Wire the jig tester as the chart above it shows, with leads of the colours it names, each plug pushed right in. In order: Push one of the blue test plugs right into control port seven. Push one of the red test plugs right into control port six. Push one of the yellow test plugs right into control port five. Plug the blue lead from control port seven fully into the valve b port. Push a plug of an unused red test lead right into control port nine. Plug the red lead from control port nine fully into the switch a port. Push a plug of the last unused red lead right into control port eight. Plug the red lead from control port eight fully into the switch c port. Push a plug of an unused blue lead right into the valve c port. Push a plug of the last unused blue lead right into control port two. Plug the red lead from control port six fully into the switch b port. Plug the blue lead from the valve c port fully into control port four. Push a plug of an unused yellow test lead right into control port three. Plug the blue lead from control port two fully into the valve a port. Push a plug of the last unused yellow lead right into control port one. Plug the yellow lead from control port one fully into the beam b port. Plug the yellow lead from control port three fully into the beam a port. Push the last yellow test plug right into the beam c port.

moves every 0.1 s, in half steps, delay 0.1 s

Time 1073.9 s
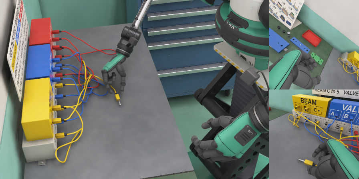C539 R472725534516586451404502473016t515525624i515568625m507544575r490540566l479539559e530641624 L532654401453557567556461573025t515474624i521433626m504433625r488432622l473431609e652605403

R500508492507498503500
R501506494507500503500
R501508494507500503500
R501508494509500502500
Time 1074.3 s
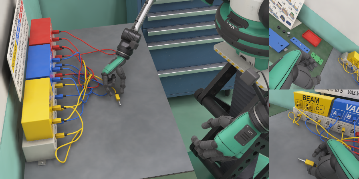C539 R472726532515588456404502472016t515525624i515568625m507544575r490540566l479539559e531645623 L532654401453557567556461573025t515474624i521433626m504433625r488432622l473431609e652606403

R503508493508500500500
R501508494506500501500
R501510496507500503500
R502510498507500503500
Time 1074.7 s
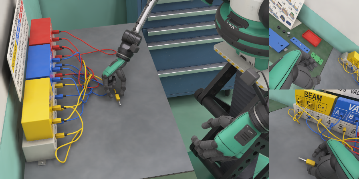C539 R472728531514591460404503472016t515525624i515568625m507544575r490540566l479539559e531649622 L532654401453557567556461573025t515474624i521433626m504433625r488432622l473431609e652605403

R502508498507500503500
R500510498
R500510500
R500500500
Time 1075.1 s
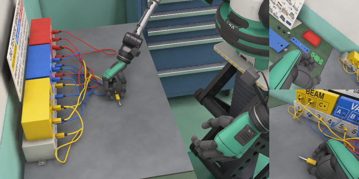C539 R472730531513592464404503473015t515525624i516567625m507544575r490540566l479539559e532652621 L533654401453557567556461573025t515474624i521433626m504433625r488432622l473431609e652605403

hold
Ri499501500
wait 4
R500498502i500501501
Rt500502500i500499500
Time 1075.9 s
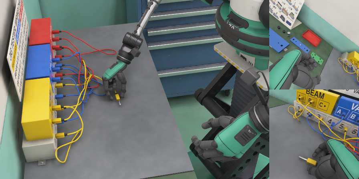C539 R472730531513593464404503472016t515525624i515568625m507544575r490540566l479539559e532652621 L533654401453557567556461573025t515474624i521433626m504433625r488432622l473431609e652605403

Rt500504500i500496500
Ri500494500
Rt500504500
Rt500503500i500495500
